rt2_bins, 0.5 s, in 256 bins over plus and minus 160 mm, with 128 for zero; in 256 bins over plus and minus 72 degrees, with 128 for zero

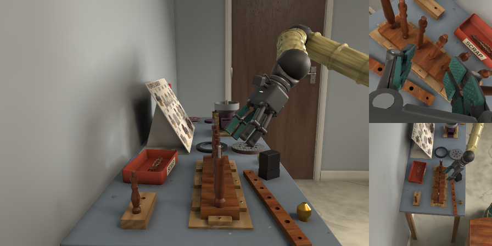R 663 -80 144, 62 26 -74, 41 -91 2, 60. Camera 759 612 321, 7 -98 -21, -100 -7 -3

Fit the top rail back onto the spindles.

0 115 151 115 127 129 164 119
